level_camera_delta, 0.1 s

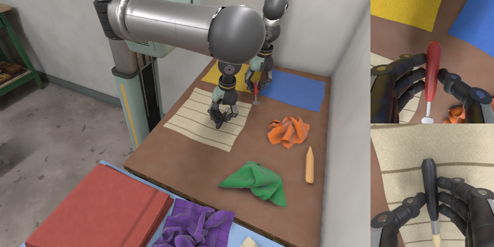R 136 592 637, -1 100 0, -89 0 46, 14, tips 0 -16 144, 23 15 146, 0 15 146, -23 15 146. L 296 552 791, 1 100 0, 98 -1 -21, 14, tips 0 16 145, 23 -16 146, 0 -16 146, -23 -16 146. Base. Camera 1429, -1 70 71, 100 2 0

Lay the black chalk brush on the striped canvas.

R496507503500500500486t500511496i500494498m500494498r500494498 L490501504500509500486t500488495i500508497m500508497r500508497
